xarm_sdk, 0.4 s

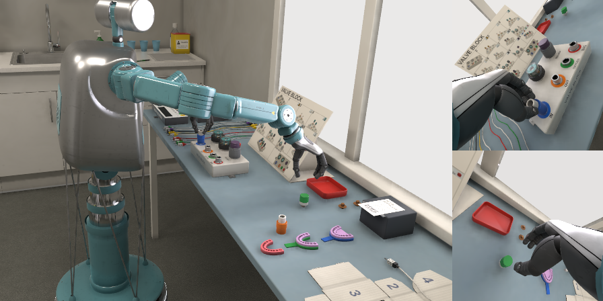R 580 -525 120, 0 0 -100, 95 -31 0, 44, tips 15 17 124, 24 76 125, 7 77 125. L 401 15 110, 0 0 -100, -90 43 0, 16, tips 15 -29 124, 24 -59 126, 5 -61 126. Base. Camera -183 -1688 716, 35 86 -36, 93 -37 3
right.set_servo_cartesian([580.0, -525.1, 120.4, -179.8, 0.1, 71.7])
right.set_gripper_position(393)
right.move_thumb(15.0, 17.1, 124.4)
right.move_index(23.9, 76.3, 125.2)
right.move_middle(6.7, 76.8, 125.3)
left.set_servo_cartesian([401.4, 15.4, 109.8, -179.9, 0.0, -115.7])
left.set_gripper_position(145)
left.move_thumb(14.7, -28.7, 124.3)
left.move_index(24.0, -59.5, 125.6)
left.move_middle(5.4, -60.7, 125.6)
base.move(0.0, 0.0, 0.0)

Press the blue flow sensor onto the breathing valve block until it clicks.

right.set_servo_cartesian([580.0, -525.3, 119.7, -179.8, 0.1, 71.7])
right.set_gripper_position(389)
right.move_thumb(15.2, 16.9, 124.2)
right.move_index(23.8, 76.4, 125.1)
right.move_middle(7.1, 76.0, 124.7)
left.set_servo_cartesian([402.7, 23.5, 141.1, -179.9, 0.0, -115.0])
left.set_gripper_position(293)
left.move_thumb(14.7, -20.8, 124.0)
left.move_index(23.7, -70.6, 125.2)
left.move_middle(5.9, -70.5, 124.6)
base.move(0.0, 0.2, 0.0)
